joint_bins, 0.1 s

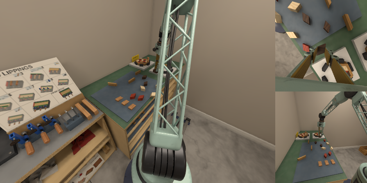R joints 62 34 90 4 55 -117, 437 -712 134, 6 2 -100, 79 -61 4, 35. Torso joints 23. Base. Head -52 41. Camera 32 144 600, 47 -59 -66, -79 -62 0

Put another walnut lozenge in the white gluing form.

131 133 118 130 132 109 43 128 128 128 128 128 128
